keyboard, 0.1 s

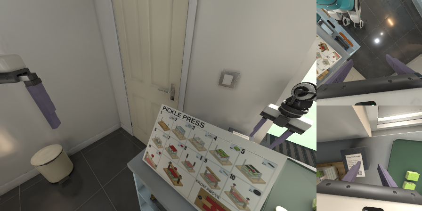R 488 401 366, -5 99 11, 57 12 -81, 66. L -343 188 213, 0 100 0, -97 0 -26, 128. Base. Camera 522, 0 51 86, 100 0 0

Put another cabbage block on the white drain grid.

B 0 0 -3.1
